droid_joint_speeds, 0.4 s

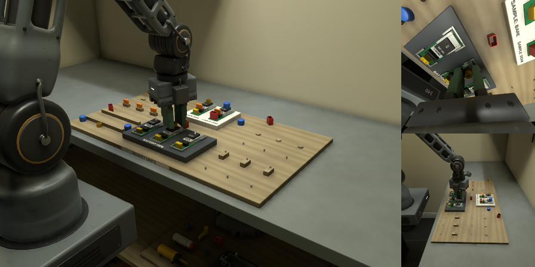R joints 0 13 124 1 42 -67, 423 3 61, 0 1 -100, 92 -39 0, 20. Torso joints 462. Base. Camera -215 -549 426, 72 54 -43, 59 -81 -2

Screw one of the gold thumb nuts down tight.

[0.00, 0.00, 0.00, -0.02, 0.00, -2.21, 0.79, 0.000, 0.000, 0.000, 0.000]
